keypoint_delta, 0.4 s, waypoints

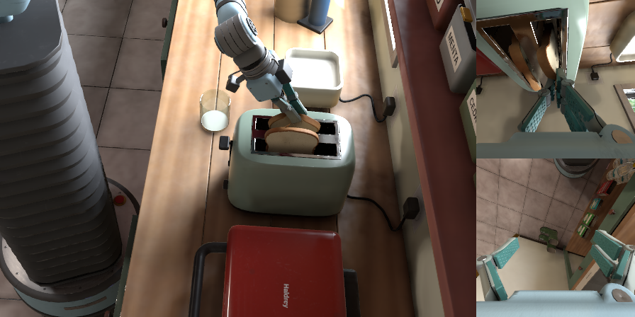R -541 782 306, 0 100 0, 95 0 30, 120. L 152 831 727, 56 83 -5, 14 -3 99, 1. Camera 1059, 4 81 59, 100 -4 0

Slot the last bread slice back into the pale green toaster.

R500500500 L500499500505500528497501473
